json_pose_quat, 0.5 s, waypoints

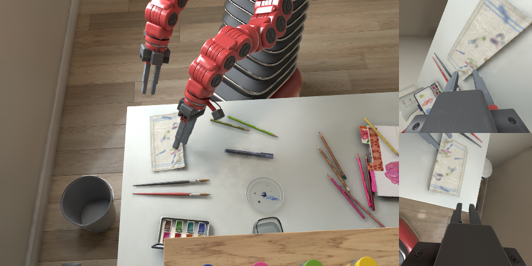R 609 92 91, 53 15 -83, 74 -55 38, 16. L 661 276 50, 55 4 -83, -83 -8 -56, 33. Camera 1017 752 1110, -34 -37 -86, -68 73 -5
{"right": {"position": [0.609, 0.092, 0.091], "rotation": [0.071, 0.833, 0.471, 0.281], "gripper": 0.016}, "left": {"position": [0.661, 0.276, 0.050], "rotation": [0.209, -0.707, 0.644, -0.202], "gripper": 0.033}}

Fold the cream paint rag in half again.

{"right": {"position": [0.665, 0.008, 0.131], "rotation": [-0.077, 0.873, 0.455, 0.160]}, "left": {"position": [0.664, 0.236, 0.047], "rotation": [0.028, -0.897, 0.427, -0.113], "gripper": 0.038}}
